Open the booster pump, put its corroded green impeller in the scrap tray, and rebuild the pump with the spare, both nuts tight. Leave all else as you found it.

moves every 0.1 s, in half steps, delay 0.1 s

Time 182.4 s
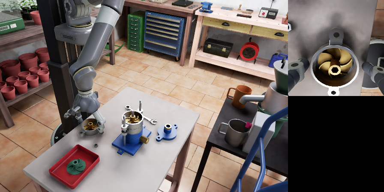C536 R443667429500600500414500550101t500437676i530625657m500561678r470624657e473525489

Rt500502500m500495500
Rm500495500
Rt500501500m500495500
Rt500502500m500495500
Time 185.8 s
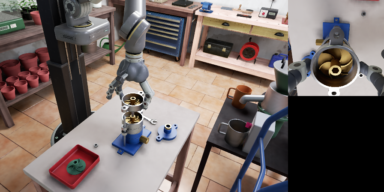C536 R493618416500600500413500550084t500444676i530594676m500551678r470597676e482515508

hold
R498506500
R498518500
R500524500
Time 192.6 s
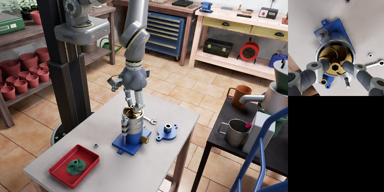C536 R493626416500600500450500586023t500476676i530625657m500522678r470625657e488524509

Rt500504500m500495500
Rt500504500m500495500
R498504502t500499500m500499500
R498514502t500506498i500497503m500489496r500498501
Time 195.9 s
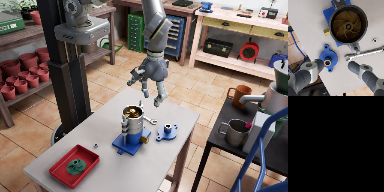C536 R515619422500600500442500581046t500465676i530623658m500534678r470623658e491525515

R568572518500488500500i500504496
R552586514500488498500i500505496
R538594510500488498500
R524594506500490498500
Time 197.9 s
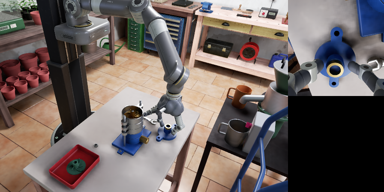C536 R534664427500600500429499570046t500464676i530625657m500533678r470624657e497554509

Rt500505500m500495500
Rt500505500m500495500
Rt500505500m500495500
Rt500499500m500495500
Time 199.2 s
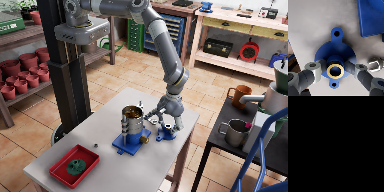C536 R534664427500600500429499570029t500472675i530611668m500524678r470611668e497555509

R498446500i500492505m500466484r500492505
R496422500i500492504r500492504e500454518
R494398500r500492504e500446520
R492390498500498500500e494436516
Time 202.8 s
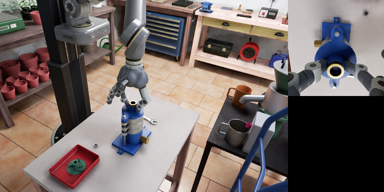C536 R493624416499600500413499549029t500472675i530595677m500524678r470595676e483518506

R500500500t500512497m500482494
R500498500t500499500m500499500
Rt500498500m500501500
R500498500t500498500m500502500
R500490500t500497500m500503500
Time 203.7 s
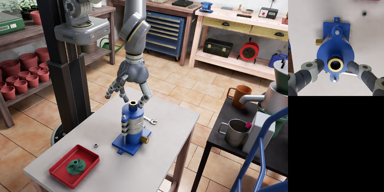C536 R493617416500600500413500549046t500464676i530606671m500533679r470606670e483516507

R500472500i500512491r500513490
R500486500500500500500i500511491r500509493
R500496500r500506495
hold
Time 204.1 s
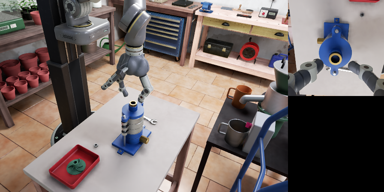C536 R493612416500600500413500549048t500463676i530619662m500534679r470622659e481512509

hold
Ri500505496
hold
R500500500i500505496
Ri500502498
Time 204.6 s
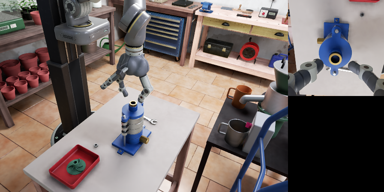C536 R493612416500600500413500549048t500463676i530623659m500534679r470624657e481512509

hold
R500500500i500501499
Ri500503497
hold
Rt500492503m500508502
Rt500474505m500526504
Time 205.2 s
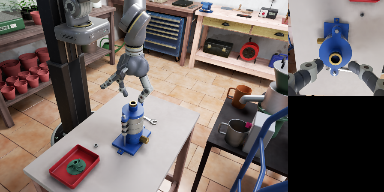C536 R493612415500600500413500549048t500463676i530623659m500534679r470624657e481512509

Rt500456503m500540502
Rt500452498m500547498
Rt500465495m500534495
hold
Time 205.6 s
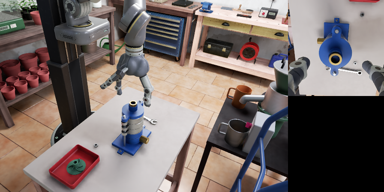C536 R493612415500600500413500549122t500427681i530623659m500572682r470624657e481512509

Rt500491497m500506498
Rt500496498
R500498500t500502499i500502498m500496500
R500488504t500511499m500488500
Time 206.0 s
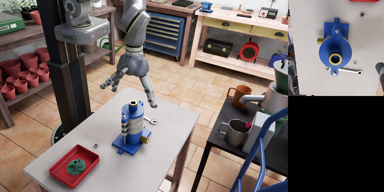C536 R493612415500600500413500549153t500408676i530623659m500591678r470624657e481512509

R498476510t500511500m500488500
R492460528t500510499m500489499e496472532
R488450548t500508499m500489499e494458550
R484454568t500507500m500489500
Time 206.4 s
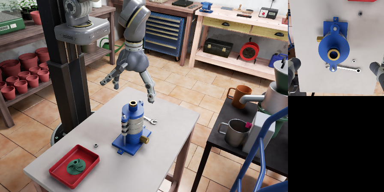C536 R492607418500600500413500550135t500419676i530622660m500577678r470624657e480509512

R480472578t500506500m500488500
R482498580t500507500m500487500
R484522576t500508500m500488500
R484550568t500508499m500488500
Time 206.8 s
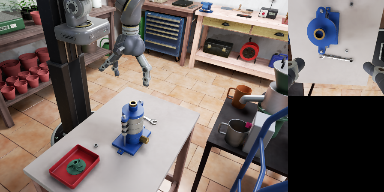C536 R489601434501600499413501549113t500427676i530622660m500563678r470624657e478498527

R486570560t500508500m500488500
R488584548t500509500m500488496
R490592538t500509500m500488490
R492596528t500510500m500487484
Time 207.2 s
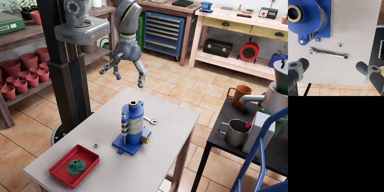C536 R486615447500600500413500549089t500436676i530622660m500548677r470624657e480498533

R494598522t500510500m500488486
R496598518t500510500m500489492
R496598514t500511495m500490497
R498598510t500512489m500494499
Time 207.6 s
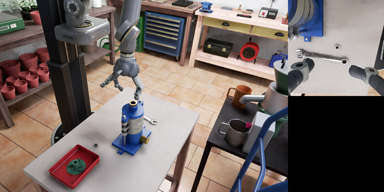C536 R484637453500600500413499549062t500447676i530622660m500532661r470624657e486506530

R498598508t500512485m500495499
R500592506t500512486
R498582504t500510491m500498500
R498558502t500508495
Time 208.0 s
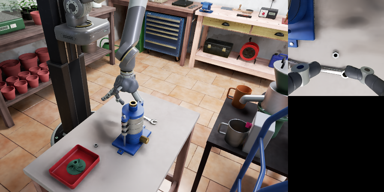C536 R484659455499600501413499549040t500462662i530622660m500525660r470624657e492519523

R500534500t500506499
R500514500t500505500
Rt500504501i500504496
hold
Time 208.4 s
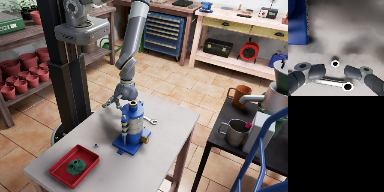C536 R484668455500600500413500549031t500471657i530622660m500524660r470624657e493525519

hold
R502506500t500501500
R502512500i500505496
R500518500
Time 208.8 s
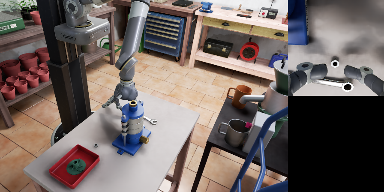C536 R484668455500600500413500549028t500473658i530622660m500524660r470624657e493525519

R500520500i500503497
R500516500
R500512500t500504500m500496500
Rt500505500m500495500
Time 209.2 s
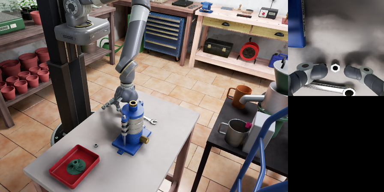C536 R484672455500600500413500549028t500473658i530625656m500524660r470624657e494528518

Rm500495500
Rt500504500m500495500
R500500500500498500500t500503500m500495500
Rt500503500m500495500
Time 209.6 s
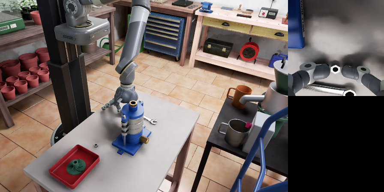C536 R484673455500600500413500549018t500478658i530625656m500519660r470624657e494528518

Rt500504500m500495500
Rt500504500m500495500
Rt500500499i500499501m500498499
Rt500501498i500494505m500495497r500495504
Ri500493506r500493506
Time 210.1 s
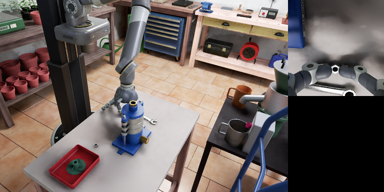C536 R484673455500600500413500549011t500481659i530625656m500515661r470624657e494528518

R500498500t500504498i500493506m500494497r500492506
R500492500i500492506m500495498r500493506
R500484500i500493505r500493505
R502468498i500494504m500495498r500493505
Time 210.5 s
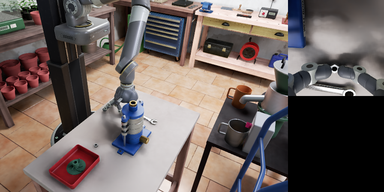C536 R484672455500600500413500549009t500481658i530617663m500513660r470616664e494528518

R504452496t500504498i500493505m500494497r500494504
R508430488500498500500t500505498i500492505m500493497r500493504
R512416480500492500500i500492505m500492496r500493504
R514418474500482500500t500506497i500493504m500491496r500492505
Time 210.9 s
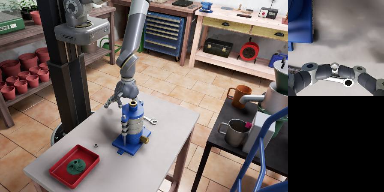C536 R485662454500600500412500548009t500481658i530609669m500513660r470609669e492521521

R514432476500474500500i500493504r500492504
R514440476500468500500i500493503r500492504
R516444476502464500500
R516446474502464500500i500495502r500496502
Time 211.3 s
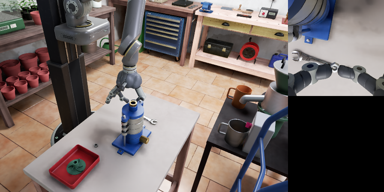C536 R488646448500600499405501531009t500481658i530600674m500513660r470599674e487511523

R516446474500464500500
R516446474500464500500
R518448472500464500500
R520450470500464500500
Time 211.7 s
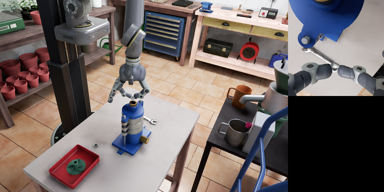C536 R492634443500600500400500504009t500481658i530596676m500513660r470596676e483505522

R520450468500464500500
R520452466500464500500
R522458466500464500500
R522472466500470500500
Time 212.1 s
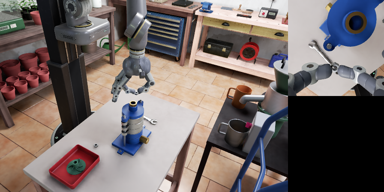C536 R496623436500600500403500476009t500481658i530595676m500513660r470595676e478502519

R520486470500476500500
R514508478500478500500
R508526486500478500500
R504530494500486500500
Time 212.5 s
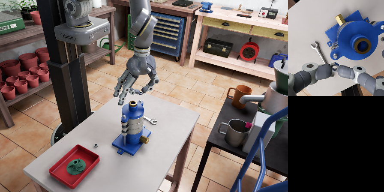C536 R500620429500600500410500456009t500481658i530595676m500513660r470595676e477504514

R502524498500494498500
R500514500
hold
hold
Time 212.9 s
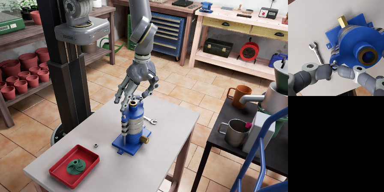C536 R501625428500600500413500450009t500481658i530595676m500513660r470595676e478506511

hold
R498502502t500509495i500501500m500487492r500501499
R498508502t500511494m500483490r500501500
R500510500i500500501r500501500
R500510500t500512494m500482490r500499501
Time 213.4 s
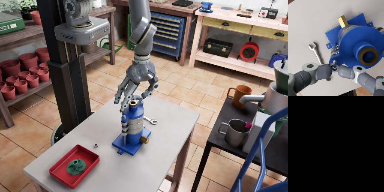C536 R500626429500600500413500450009t500481658i530596676m500513660r470596676e478506511

R500510500i500498501
R498510500500506500500t500512493i500499500
R500510500502546500500
R498510502502588498500i500497501m500482489
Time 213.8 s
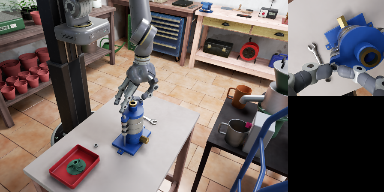C536 R501627428500600499412499452008t500481659i530597675m500513661r470595676e479507511

R500506502502606498500
R500506502502608500500
R500506502502608500500
R500506502500610500500e540546526
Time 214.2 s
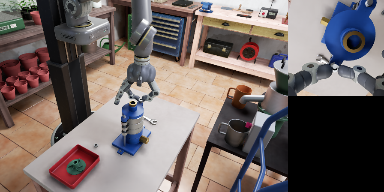C536 R500627429500600500402500522008t500481659i530595676m500513661r470595676e485513516

R500506500500610500500
R500506500500610500500
R500506500500608500500
R500506500500602502500
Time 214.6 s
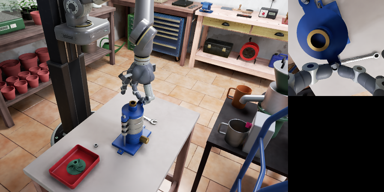C536 R501627429501600500451501587009t500481659i530595676m500513661r470595676e493522521

R500506500500564502500
hold
hold
R498506500502500500500
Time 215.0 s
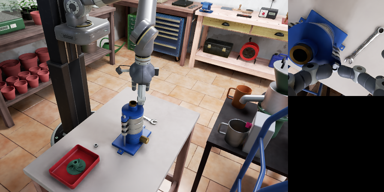C536 R501627429500600499497501600009t500481659i530595676m500513661r470595676e497528524

hold
hold
Rt500509495m500486492
R498506500500492500500t500503499m500495498
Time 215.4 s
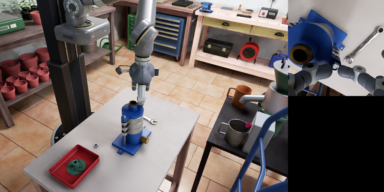C536 R501627429500600500497500600009t500481659i530595676m500513661r470595676e496528523

R498506500500454500500t500499500m500501500
R498506500500414500500t500498500m500502500
R498504498500394500500t500496500m500504500
R498502498500390500500t500495500m500505500
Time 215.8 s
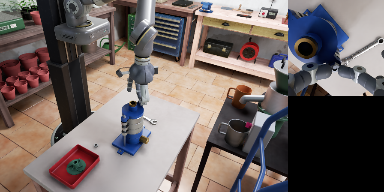C536 R501627429500600500465500594010t500481658i530595676m500514660r470595676e494524522

R498500500500390500500t500494500i500514492m500507500r500514492
R500500500500392500500t500497500i500517491m500505500r500520488
R500498498500394500500t500500499i500517490m500503500r500521487
R500498498500392500500t500504499i500520486m500498499r500519486
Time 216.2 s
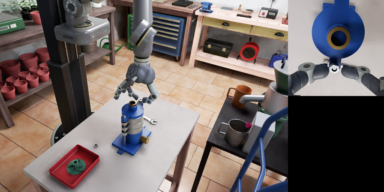C536 R500628429500600500407500536022t500475658i530605671m500520660r470606671e487515517

R500500498500392500500t500506499i500512491m500494498r500510492
R500500498500402500500t500504500i500510492m500496500r500507494
R500500500500440500500t500504500m500495500
R500500502500490500500t500498501m500496501
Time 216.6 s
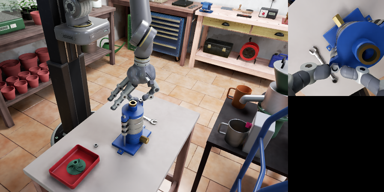C536 R501628429500600500409500458015t500479657i530622659m500517659r470623659e480508511

R500502502500546500500t500498500m500495500
R500502502500588500500t500501499m500497498
R502502502500604500500t500503498i500497503m500497497r500497503
R502502502500608500500t500505499i500495505m500496498r500494505
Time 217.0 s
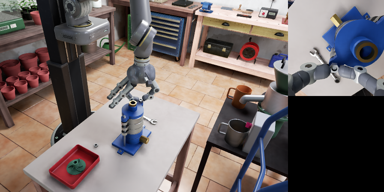C536 R500628429500600500402500482012t500479658i530624657m500514660r470624657e482510513

R502500502500608500500t500504499r500493506
R502500502500606500500i500498502r500496503
R502502502500606500500r500497503e536546526
R502502502500606500500t500503499
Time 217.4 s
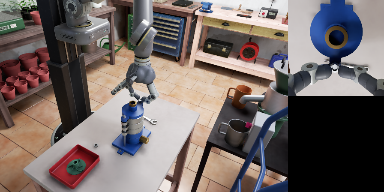C536 R501628429500600500420500560010t500481657i530620661m500513659r470618662e489517518

R502502500500606500500i500499501r500498502
R500502500500600500500m500497499r500499500
R500502500500562500500t500501500m500499500r500501499
R500502500500516500500t500499500i500501500m500501500
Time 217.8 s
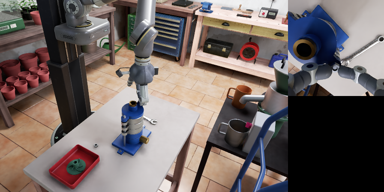C536 R501628429500600500487500599009t500481658i530620662m500513660r470616664e496527523

R498502500500460500500t500497500m500502500r500505496
R498502500500414500500t500496500m500504500r500504497
R498500500500394500500m500503500
R498500500500390500500
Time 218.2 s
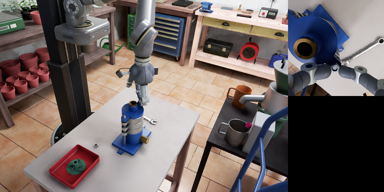C536 R501628429500600500464500593013t500479658i530616664m500515660r470616665e494524522

R500498498500392500500t500500499i500506495m500502500r500503498
R500498498500392500500t500501500i500505496m500502500r500504496
R500498498500392500500i500509493r500505496
R500500498500392500500r500507494
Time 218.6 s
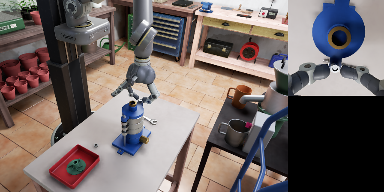C536 R501628429500600500407500536017t500478657i530617664m500518660r470618663e487515517

R500500498500392500500t500502500m500497499r500506495
R500500500500400500500t500504500i500503497m500497500r500505496
R500498500500440500500t500505500m500496500
R500500500500490500500m500496501
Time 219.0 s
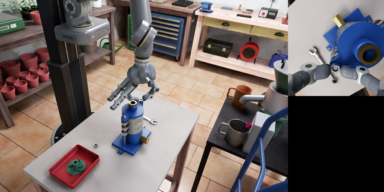C536 R501628429500600500409500458014t500479657i530624658m500517659r470623658e480508511

R500502502500546500500t500499501m500496501
R498502502500588500500t500499500m500499500
R500502502500606500500t500502498i500497503m500496497r500500499
R502504502500610500500i500495505r500499501
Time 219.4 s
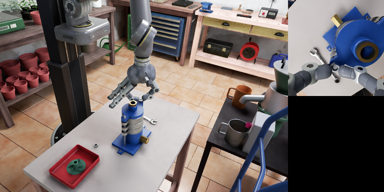C536 R500628429500600500402500482010t500481658i530625657m500514660r470623659e482510513

R500502502500610500500t500504498i500493506m500496498r500498501
R500502502500608500500t500504499i500496504r500499500e538544526
R500502502500606500500t500505498m500494498r500499501
R500502502500606500500i500497502r500494505
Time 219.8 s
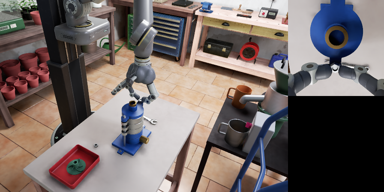C536 R501628429500600500420500560010t500481658i530619662m500514659r470619661e490518519

R500502502500606500500t500506498m500493497r500493506
R500502500500600500500t500505498i500498501m500495497r500497503
R500502500500564500500t500502499i500502499m500498499r500503498
R500502500500516500500t500499500i500503498m500501500r500505496
